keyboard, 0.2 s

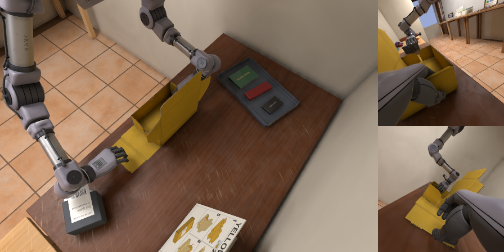R -249 927 361, 32 88 36, 59 -48 65, 30, tips 15 24 125, 22 70 125, 5 69 125, -13 70 121, -33 70 109. L 0 947 703, -23 96 17, 70 5 71, 4, tips 18 -51 122, 23 -71 125, 5 -70 124, -13 -69 122, -33 -69 109. Base. Camera 1769, 4 87 48, 100 -5 0

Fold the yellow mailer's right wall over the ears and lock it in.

R> d2 f5 x1 L> x4
